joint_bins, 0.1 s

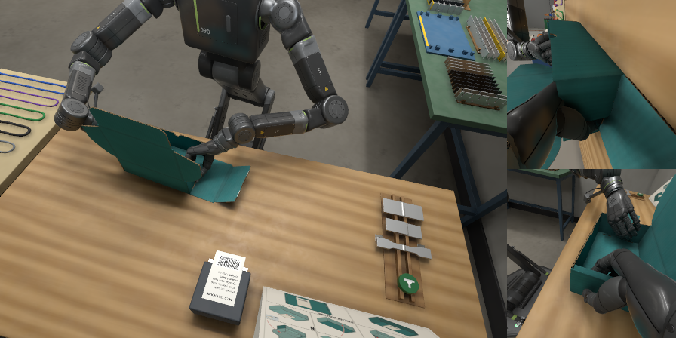R joints 61 31 -63 70 110 -88 -50, 431 -117 36, -46 5 -89, -1 100 6, 10, tips 15 36 123, 21 61 124, 4 62 124, -12 63 121, -28 62 109. L joints 36 45 -53 111 47 -40 -52, 493 112 23, 72 0 -69, 1 100 0, 0, tips 16 -40 124, 21 -53 125, 4 -53 125, -13 -52 121, -27 -50 109. Torso joints 321. Base. Camera 884 427 762, -55 -17 -82, -36 93 5

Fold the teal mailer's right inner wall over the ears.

129 126 126 126 127 126 128 0 128 128 128 128 128 128 128 128 128 128 128 128 128 128 128 128 128 128 128 128 128 128 0 128 128 128 128 128 128 128 128 128 128 128 128 128 128 128 128 128 128 128
